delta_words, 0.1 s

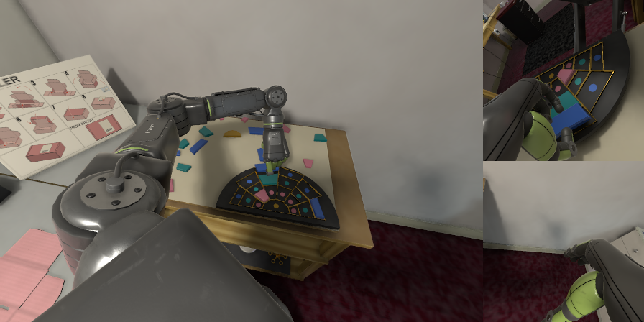R 495 280 134, 0 100 0, 70 0 72, 96, tips 15 -12 123, 21 106 124, 4 106 125, -13 107 122, -28 104 102. L 85 488 395, 0 100 1, -8 -1 100, 14, tips 17 -26 107, 17 -66 108, 6 -45 63, -10 -43 56, -22 -42 51. Base. Head 44 49. Camera 537, 0 75 66, 100 0 0

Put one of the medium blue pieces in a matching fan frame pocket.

R right 0 tipaway 0 L right 1 down 7 away 1 tipnear 1 close 14t500493497i501508496m500500500r500500500l500500500 B500500500
